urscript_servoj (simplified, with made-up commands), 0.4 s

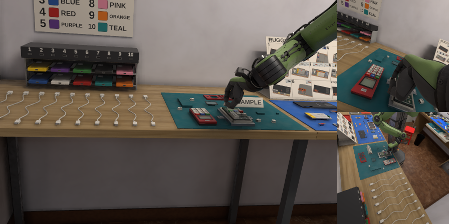R joints -31 55 127 -114 139, 251 -488 60, 16 -32 -93, -38 -89 24, 1, tips 17 34 106, 18 56 108, 6 45 64, -10 43 57. Torso joints 689. Base. Camera 918 309 355, -47 -83 -31, -88 47 7
servoj([-0.5450, 0.9562, 2.2189, -1.9915, 2.4269])
rq_move(252)
set_thumb([0.017, 0.034, 0.106])
set_index([0.018, 0.056, 0.108])
set_middle([0.006, 0.045, 0.064])
set_ring([-0.010, 0.043, 0.057])
set_torso([0.689])
set_base([0.000, 0.000, 0.0000])

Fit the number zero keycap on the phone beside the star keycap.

servoj([-0.5468, 0.9563, 2.2196, -1.9914, 2.4277])
rq_move(255)
set_thumb([0.018, 0.039, 0.105])
set_index([0.020, 0.052, 0.106])
set_base([-0.043, -0.001, 0.0364])
